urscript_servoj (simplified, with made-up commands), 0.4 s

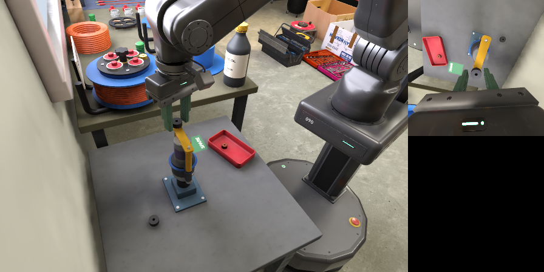R joints 12 44 75 0 61 -109, 589 -184 907, 0 0 -100, 99 12 0, 36. Torso joints 429. Base. Camera 818 179 1265, -47 -55 -69, -78 62 4
servoj([0.2171, 0.7739, 1.3088, -0.0030, 1.0572, -1.9031])
rq_move(171)
set_torso([0.429])
set_base([0.000, 0.000, 0.0000])

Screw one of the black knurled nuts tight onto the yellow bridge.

servoj([0.2168, 0.7747, 1.3069, -0.0033, 1.0594, -2.4997])
